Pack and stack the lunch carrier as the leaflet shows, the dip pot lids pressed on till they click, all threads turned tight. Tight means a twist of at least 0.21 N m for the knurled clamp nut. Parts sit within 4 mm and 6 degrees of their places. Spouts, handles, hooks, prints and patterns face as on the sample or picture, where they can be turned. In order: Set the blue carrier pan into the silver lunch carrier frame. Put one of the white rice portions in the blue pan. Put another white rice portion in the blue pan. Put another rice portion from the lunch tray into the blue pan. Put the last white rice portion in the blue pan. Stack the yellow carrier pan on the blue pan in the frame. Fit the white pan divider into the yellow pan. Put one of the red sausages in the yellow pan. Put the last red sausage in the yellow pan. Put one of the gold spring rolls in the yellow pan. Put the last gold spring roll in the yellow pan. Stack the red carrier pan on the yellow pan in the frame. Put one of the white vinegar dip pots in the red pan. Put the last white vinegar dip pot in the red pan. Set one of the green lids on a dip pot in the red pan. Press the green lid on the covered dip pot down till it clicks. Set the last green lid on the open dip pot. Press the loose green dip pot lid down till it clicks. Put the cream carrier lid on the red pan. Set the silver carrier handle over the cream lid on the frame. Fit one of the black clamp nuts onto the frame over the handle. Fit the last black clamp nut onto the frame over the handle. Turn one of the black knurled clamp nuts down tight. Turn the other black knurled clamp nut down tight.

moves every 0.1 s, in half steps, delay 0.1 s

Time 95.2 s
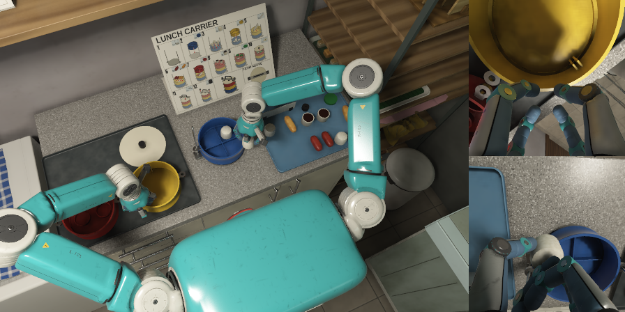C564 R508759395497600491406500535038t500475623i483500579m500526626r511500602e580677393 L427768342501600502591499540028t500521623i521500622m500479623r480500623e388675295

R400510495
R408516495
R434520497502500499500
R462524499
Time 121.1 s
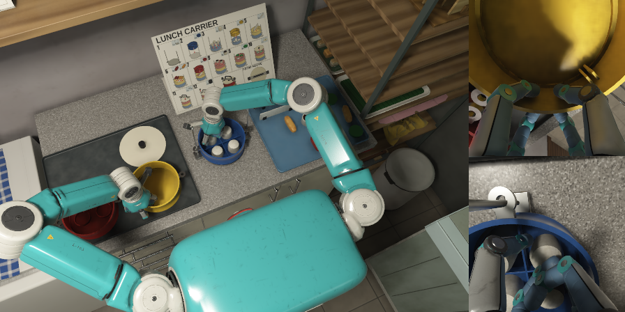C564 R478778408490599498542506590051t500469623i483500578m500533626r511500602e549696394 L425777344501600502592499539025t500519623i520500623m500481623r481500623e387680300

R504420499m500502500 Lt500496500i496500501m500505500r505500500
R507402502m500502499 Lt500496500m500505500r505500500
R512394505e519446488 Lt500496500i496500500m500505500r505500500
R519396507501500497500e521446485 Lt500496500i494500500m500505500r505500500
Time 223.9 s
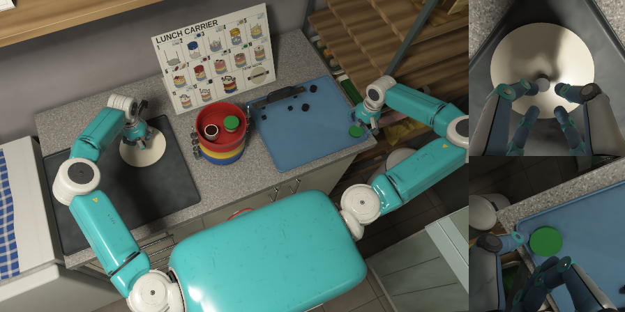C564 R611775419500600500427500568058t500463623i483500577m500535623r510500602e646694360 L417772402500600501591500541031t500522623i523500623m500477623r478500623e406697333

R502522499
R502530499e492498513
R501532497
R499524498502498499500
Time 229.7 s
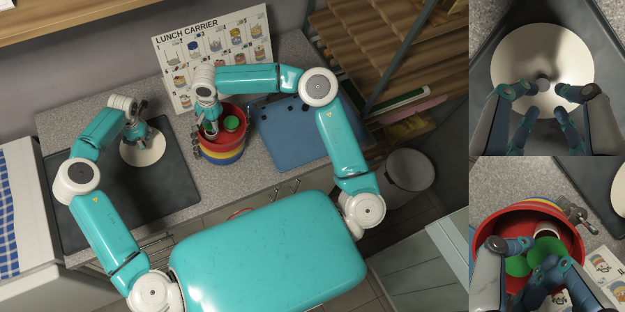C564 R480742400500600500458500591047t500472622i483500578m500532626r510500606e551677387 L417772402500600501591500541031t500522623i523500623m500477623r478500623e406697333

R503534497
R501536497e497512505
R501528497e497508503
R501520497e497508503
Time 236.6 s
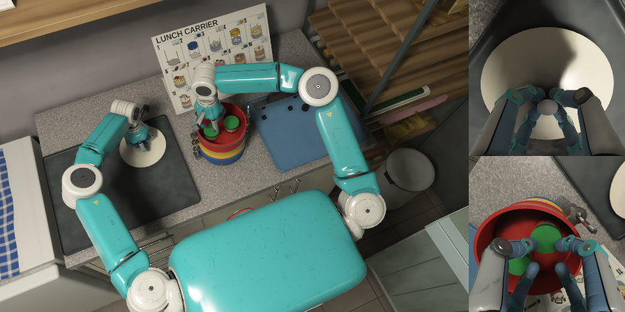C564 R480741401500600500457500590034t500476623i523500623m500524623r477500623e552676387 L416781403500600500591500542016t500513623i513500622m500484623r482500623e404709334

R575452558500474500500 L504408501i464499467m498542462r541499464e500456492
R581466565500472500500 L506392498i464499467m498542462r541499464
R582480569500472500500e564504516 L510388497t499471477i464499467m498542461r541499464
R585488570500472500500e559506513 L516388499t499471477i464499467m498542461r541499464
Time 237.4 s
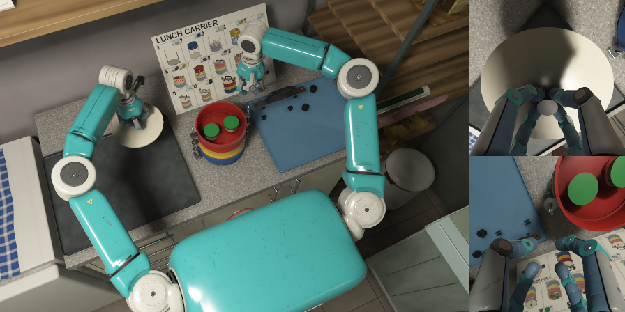C564 R513730429500600500425500567034t500476623i523500623m500523623r477500623e577677393 L421741404500600501591500542016t500513622i512500622m500484623r482500623e408690333

R581520567500472500500 L579424498t499471478i464499468m498542461r542499464
R578532564502474499500e533528511 L590440501t499471478i464499468m498542461r542499463
R573548559502476499500e526530511 L599458501t499471478i464499468m498542461r542499463
R562564550499478498500e520538511 L605474501t499471478i464499468m498542461r542499463
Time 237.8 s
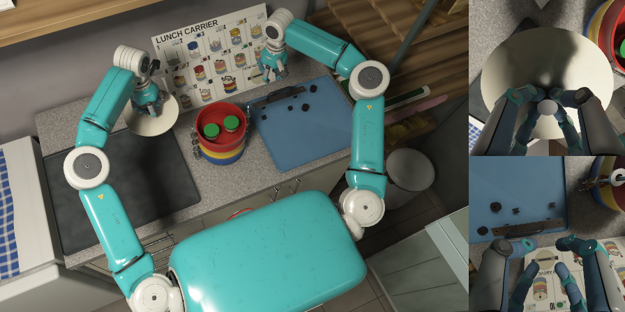C564 R529734442500600500414500551034t500476623i523500623m500523623r477500623e586683396 L435725404500600500591500542016t500513622i512500622m500484623r482500623e419681335

R547582536499484498500e513544515 L607486500t499471478i464499468m498542461r542499463
R530588522502490499500 L609494502t499471478i464499468m497542461r542499463
R514572510502494499500 L609498502t499471478i464498468m497542461r542499463
R504546501 L611498499t499471478i464498468m497542460r542499462
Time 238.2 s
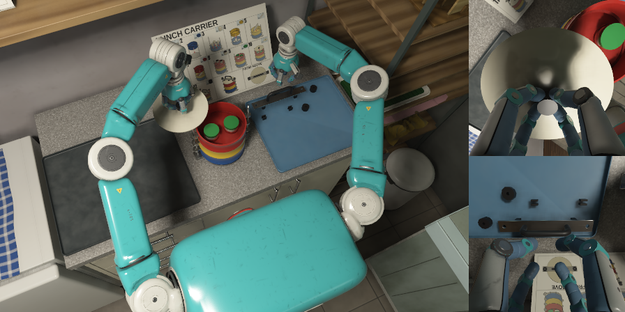C564 R541752453500600500408500538034t500476623i523500623m500523623r477500623e590692398 L461721405500600500591500542016t500513622i512500622m500484623r483500623e433679340

R499524498 L609498500t499472478i465498468m497542460r542499462
R499508498 L599510501t499472479i465498469m497542461r542499463
L567548500t499472479i465498469m497542461r542499463
L533574498t499472478i465498468m497542460r542498462
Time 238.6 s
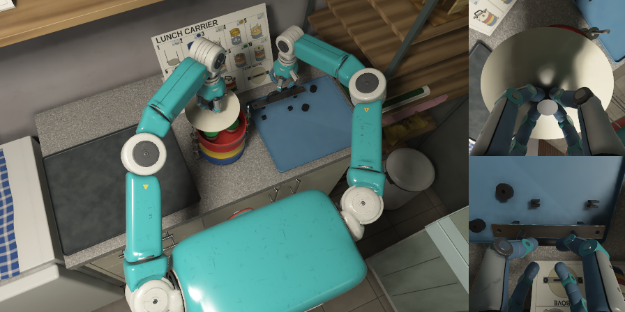C564 R542760453500600500407500537034t500476623i523500623m500523623r477500623e590696399 L484722406500600500591500542016t500513622i513500622m500484623r483500623e450681343

L508568498500500500500t499472479i465498469m497542460r542498462
L501544497t499472478i465498469m497542460r542498462
L501520497t499472478i465498469m497542460r542498462
L501506497t499472478i465498469m497542460r542498462
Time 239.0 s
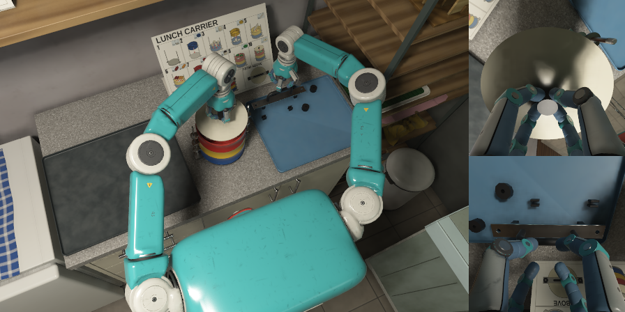C564 R542760454500600500407500537034t500476623i523500623m500523623r477500623e590696399 L489736406500600500591500542016t500513622i513500622m500484623r483500623e449686346

Lt499472479i465498470m497542461r542498463
R501498497 L499498498t499472479i465498470m497542461r542498463
Lt499472479i465498469m497542460r542498462
Lt499472479i465498470m497542460r542498462
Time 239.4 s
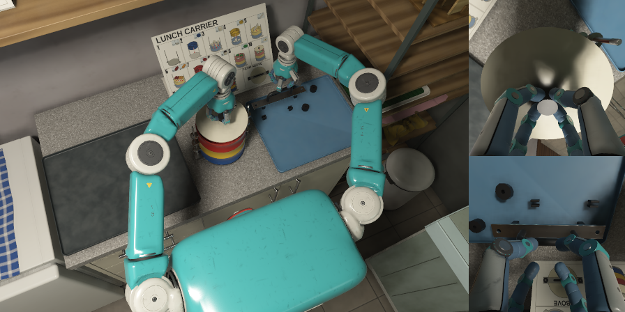C564 R542760453500600500407500537034t500476623i523500623m500523623r477500623e590696399 L489738406500600500591500542016t500513622i513500622m500484623r483500623e449687346

R499500498 L501500497t499472479i465498470m497542460r542498462
R497512497 L499512498496500501500t499472479i465498470m497542460r542498462
R495524497500502500500 L499522498494500502500t499472479i465498470m497542460r542498462
R497532499 L500520500t499472479i465498470m497542460r542498462
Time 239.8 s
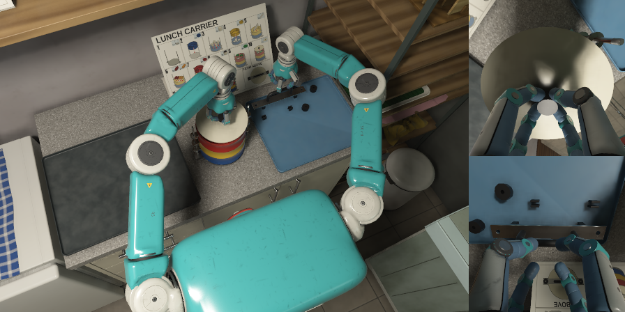C564 R542761453500600500407500537034t500476623i523500623m500523623r477500623e590697400 L489739406500600499591500542016t500513622i513500622m500484623r483500623e449688346

R499532498 L500514500t499472479i465498470m497542460r542498462
R501524497 L501510497t499472479i465498470m497542460r542498462
R501516497 L501508496t499472479i466498470m497542460r542498462
L501504497t499472480i466498471m497542461r542498463
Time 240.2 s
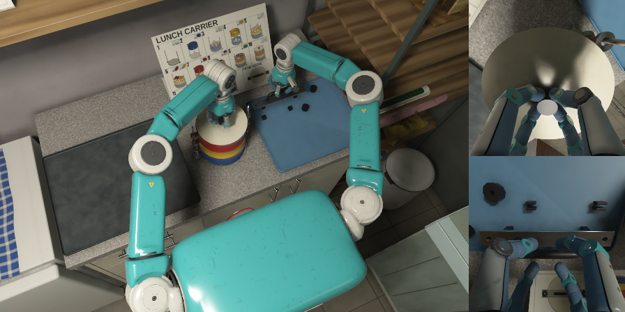C564 R541768453500600500408500538034t500476623i523500623m500523623r477500623e590700400 L488743406500600498591501542016t500513622i513500622m500484623r483500623e450690347

Lt499472480i466498471m497542461r541498464
Lt499472480i466498471m497542461r541498464
Lt499473480i466498471m497542460r542498463
Lt499473480i466498471m496542460r542498463
L501500497t499473480i466497471m496542460r542498463
L499498498t499473480i466497471m496542460r541498463
Lt499473480i466497471m496542460r541498463
L497498499t498473480i466497471m496542459r541498463
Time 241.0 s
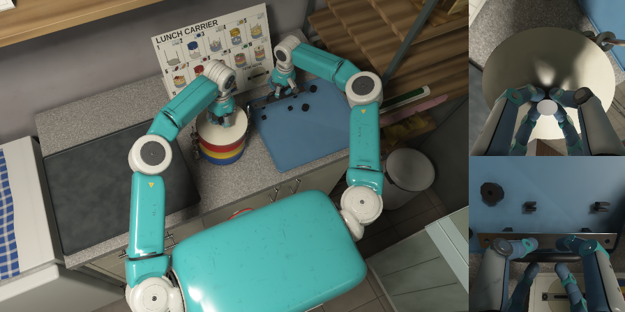C564 R541769453500600500408500538034t500476623i523500623m500523623r477500623e590701401 L488743406500600498591501542016t500513622i513500622m500484623r483500622e449690347

L497500499t498473480i466497471m496542459r542498462
L499500498t498473480i466497471m496542460r542498462
Lt498473480i466497472m496542460r542498463
Lt498473480i466497472m496542460r541498463
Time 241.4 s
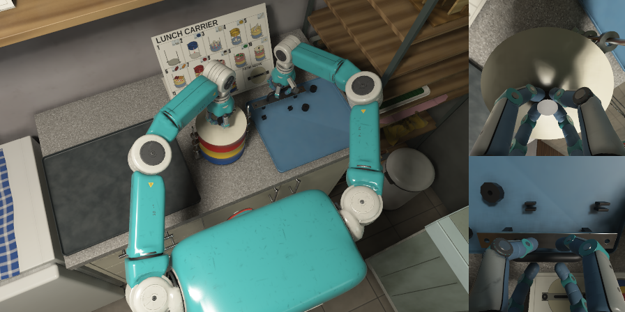C564 R541769453500600500408500538034t500476623i523500623m500523623r477500623e590701400 L488744406500600498591501542016t500513622i513500622m500484623r483500623e449690347

Lt498473480i466497472m496542460r542498463
Lt498473480i466497472m496542460r542498463
Rt500505500i495500500m500495500r505500500 Lt499481489i476498484m498532478r531498479
Lt500495498i493499497m499509496r509499497
Rt500506500i495500500m500495500r505500500 L501496497t500501500i501500500m500499500r499500500
Rt500506500i495500500m500494500r505500500 Lt500502500i502500500m500498500r498500500
Rt500505500i495500500m500494500r505500500 L499490498t500503499i503500499m500497499r497500499
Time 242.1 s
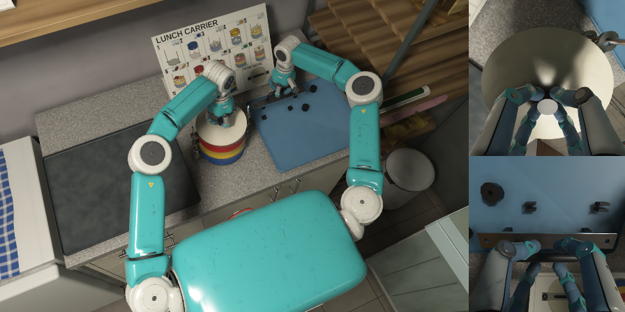C564 R541769453500600500408500538025t500481623i519500623m500519623r481500623e590701400 L488744406500600498591501542019t500515623i514500623m500482624r481500623e449690347

Rt500506500i495500500m500494500r505500500 L499468498500498500500t500505499i506500499m500496499r496500499
Rt500503499i497500499m500496499r503500499 L494442495500492500500t500507500i507500501m500495500r494500500
Rt500515491i480500488m500479487r521500488 L479420488500474500500m500496500r496500500
Rt500525482i466500474m500465472r535500473 L460410479500454500500i504500501m500498500r500500501
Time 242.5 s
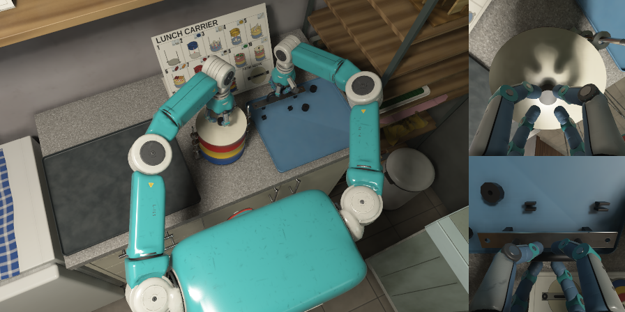C564 R541769453500600500408500538018t500485624i516500624m500516625r483500624e590701400 L487738406500600497590501544028t500520622i519500622m500478623r477500623e450688346

Rt500530476i461500464m500460462r540500463 L440422468501434502500
Ri463500466m500461464 L428444464501420502500e432446463
Rt500528478r538500465 L423462461501414502500i501500500r501500500
R499490498i464500467 L423476461501414502500
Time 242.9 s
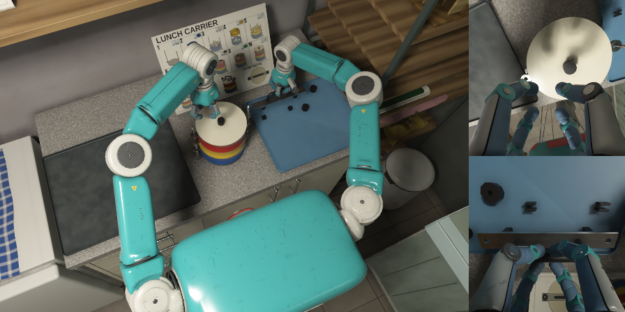C564 R541770453500600500408500538012t500488622i513500622m500513622r486500622e590701401 L475722400500600498560502580033t500523623i523500623m500476623r476500624e439676340

R499470498e499482496 L423486461501412502500
R499444498e498470494 L423490461501412502500
R499416496e503462489 L423494461501412502500
R498398494e497458490 L423496461501412502500
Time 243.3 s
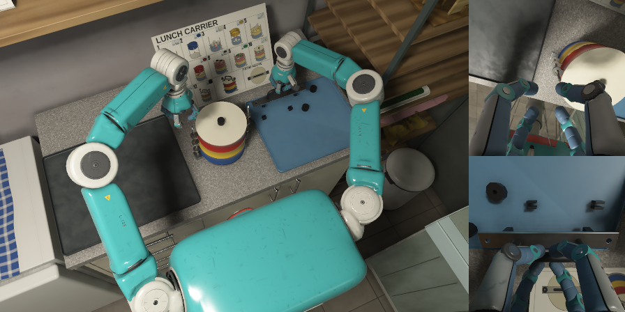C564 R541764453500600500407500538012t500488622i513500621m500513622r486500622e590697400 L458719392500600499499501600033t500523623i523500623m500476623r477500624e423668330

R493394492e494456487 L424498463501414502500
R487396485e490456486 L424498463500414500500
R481400479e485456486 L424498463502414499500
R473402473 L428500464503418501500
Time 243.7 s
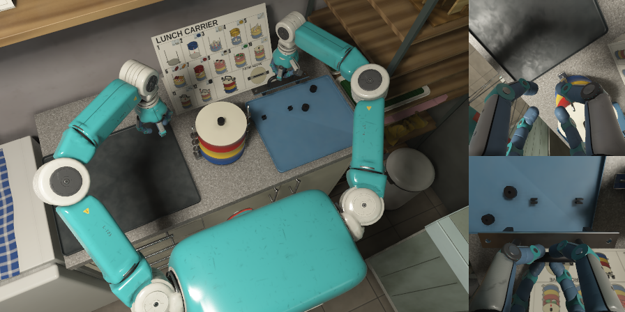C564 R540742452500600500407500538012t500488622i513500621m500513622r486500622e588688397 L441719384500600499438501579033t500523623i523500623m500476623r477500624e412664319

R464408465 L442500470500434500500
R455416457501500502500 L460502479500454500500
R446430448 L479502488500474500500
R439444439500498500500e470466484 L492500494500488500500
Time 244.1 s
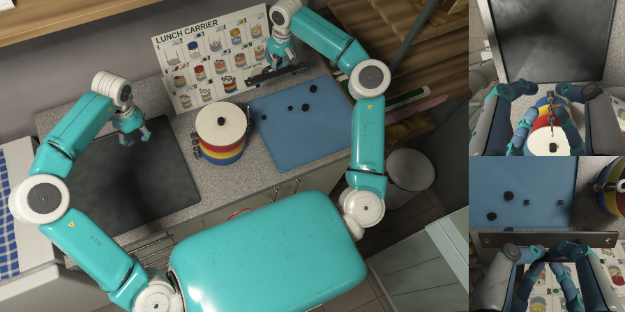C564 R532723445500600500407500538012t500488622i513500621m500513622r486500622e584679394 L428720378500600500408500539033t500523623i523500623m500476623r477500624e405662310

R432462435t500527479i464500469e468470485
R427476433500498500500e467478487
R426486431e465484490
R427494428498498501500e463488488 L501498497
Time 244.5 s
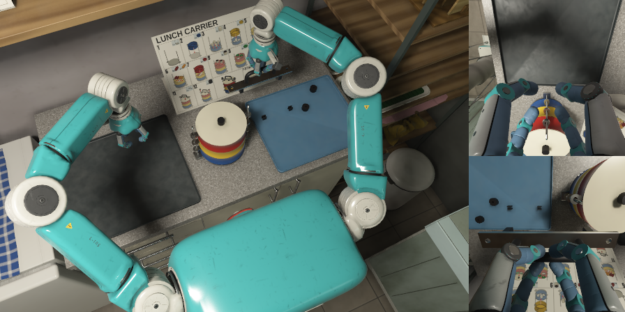C564 R517714431500600501407500537012t500488622i512500621m500513622r486500622e577673391 L427720378500600500406500534033t500523623i523500623m500476623r477500624e405662309

R425496427e459488488
R426498429e454490487
R426498431501498502500e452490486
R432500435e453494485
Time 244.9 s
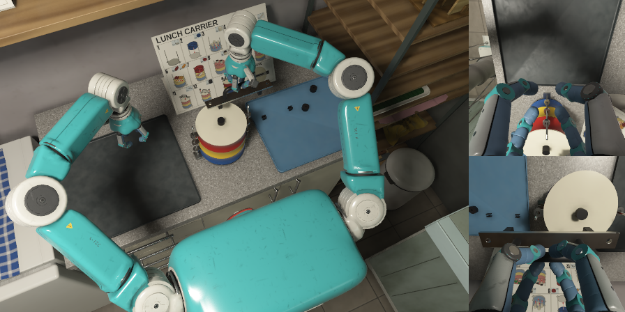C564 R501714415500600500407501536012t500488622i512500621m500513622r487500622e568670388 L427720378500600500406500534033t500523623i523500623m500476623r477500624e405662309

R449500449e460496487
R467500466500498500500
R484500482
R496500493t500525481i465500468m499462465
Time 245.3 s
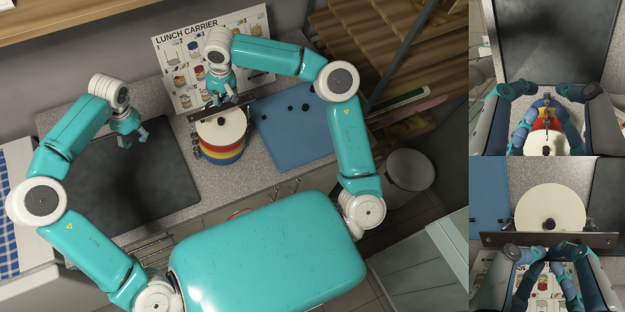C564 R489715405500600500406500535010t500489621i512500622m500513622r487500622e559669385 L427720377500600500406500534033t500523623i523500623m500476623r477500624e405663309

hold
R501496497
hold
hold
R500510500
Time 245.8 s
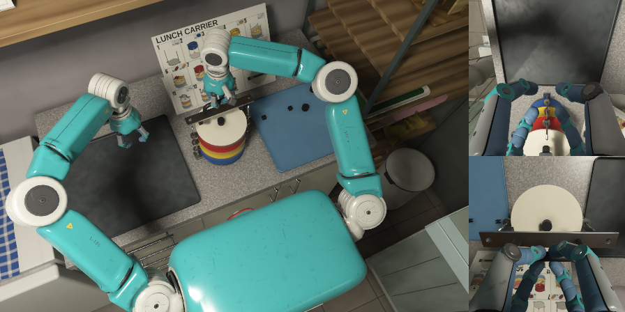C564 R488715404500600500406500534010t500489621i512500622m500513622r487500622e559670385 L427720378500600500406500535033t500523623i523500623m500476623r477500624e405663309

R500526500501502497500i465501467m499462464r538501464
R500532500503502495500
R500528500
R501522497
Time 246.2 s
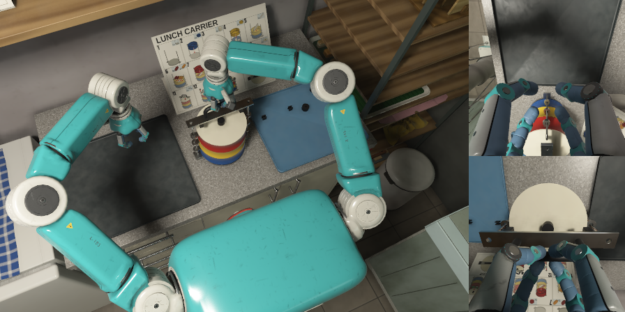C564 R488721404502600501406502535010t500489621i512500622m500513622r487500622e558671386 L427720378500600500406500535033t500523623i523500623m500476623r477500624e405663309

R503516497
R501510497t500524482i464501468m499462465r538501464
R499508498
Ri464501467m499462464r538501463
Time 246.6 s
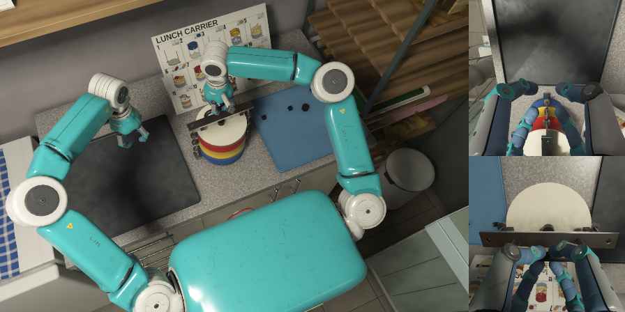C564 R488725404502600501406502535010t500489621i512500622m500513622r487500622e559673388 L427720378500600500406500535033t500523623i523500623m500476623r477500624e405663309

R501498497i464501467m499462464r538501463
Ri464501467m499462464r538501463
Ri464501467m499462464r538501463
R501498497i464501467m499462464r538501463
R501502497i464501467m499462464r538501463
R501508497i464501467m499462464r538501463
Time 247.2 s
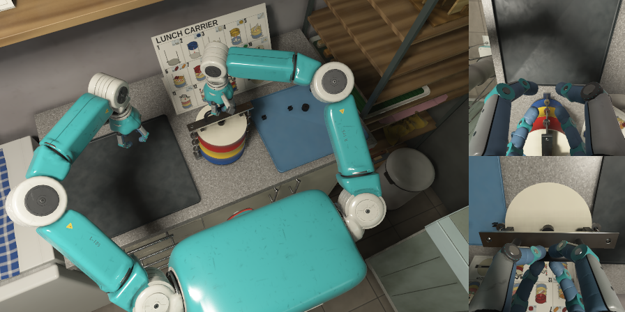C564 R488726404502600501406502535010t500489621i512500622m500513622r487500622e559674388 L427720378500600500406500535033t500523623i523500623m500476623r477500624e405663309

R502510499i464501467m499462464r538501463e497498499
R500508500i464501467m499462464r538501463e497498499
R499504498i464501467m499462465r538501463
Rt499524483i464501467m499462465r538501463
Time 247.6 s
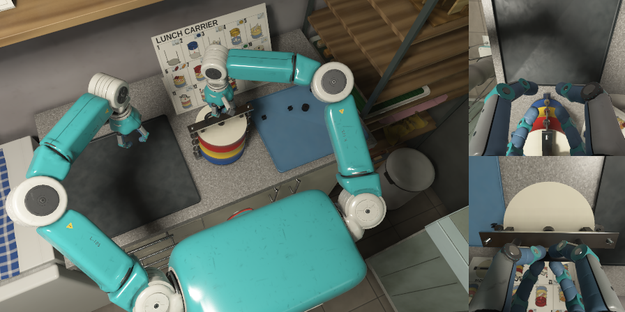C564 R488729404502600501406502535010t500489621i512500622m500513622r487500622e559674388 L427720378500600500406500535033t500523623i523500623m500476623r477500624e405663309

R501496497i464501467m499462464r538501463
Ri464501467m499462464r538501463
R501498497t500519488i471501477m499469475r532501474
R501496497t500507497i489501494m499488494r513501494
Rt500499500i501500500m500501500r499500500
R501496497t500498500i502500500m500502500r498500500
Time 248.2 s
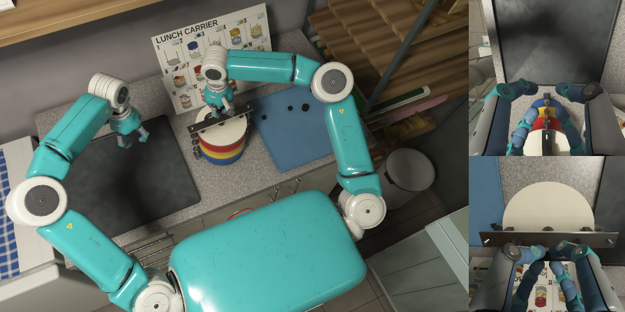C564 R488729404502600501406502535012t500488622i513500622m500514623r486500623e559674388 L427720377500600500406500535033t500523623i523500623m500476623r477500624e405662309

Rt500497499i503500499m500502499r497500499
Rt500497499i503500499m500503499r497500499
R502496499t500491501i508500501m500507500r492500500
R512480505t500490502i509500502m500509501r492500501
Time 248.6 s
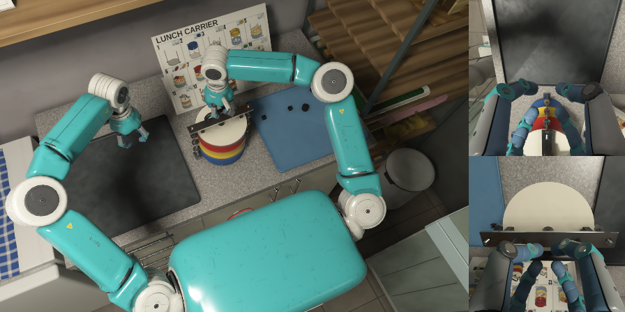C564 R488729404502600501406502535020t500484621i516500621m500517622r483500622e559674388 L427720378500600500406500535033t500523623i523500623m500476623r477500624e405663309

R529464512t500494502i506500502m500506501r495500501
R556462525
R581470538i501500500
R594480546e580494509
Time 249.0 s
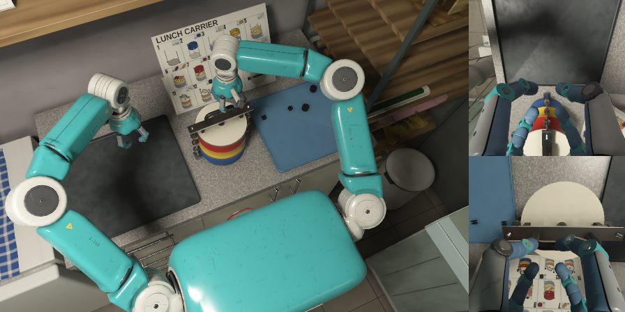C564 R497723409502600501406502535034t500477623i523500624m500524623r477500623e564672389 L427720377500600500406500535033t500523623i523500623m500476623r477500624e405662309

R596488546e579496505
R596490546e578504503
R596494546498500501500e574510502
R596496546e571512499
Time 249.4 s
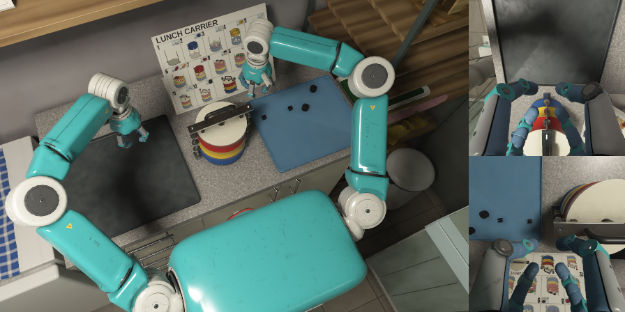C564 R518720419502600501406501535034t500477623i524500623m500524623r477500623e582672390 L427720377500600500406500535033t500523623i523500623m500476623r477500624e405662309

R594500546e566512496
R594506546e563516495
R594514546500500500500e559520494
R591526545e555524495
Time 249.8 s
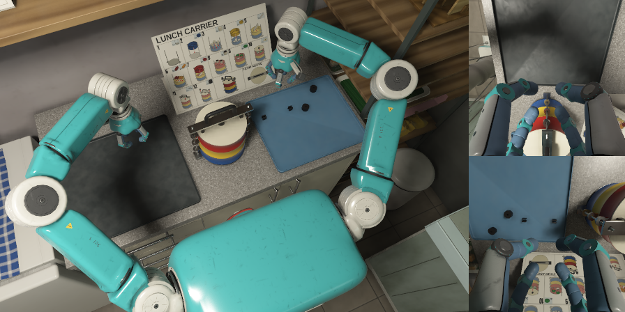C564 R538721430501600500406501535034t500477623i524500623m500524623r477500623e597675390 L427720377500600500406500535033t500523623i523500623m500476623r477500624e405662309

R586540542e551526495
R578554536
R568566531
R556580526501500502500
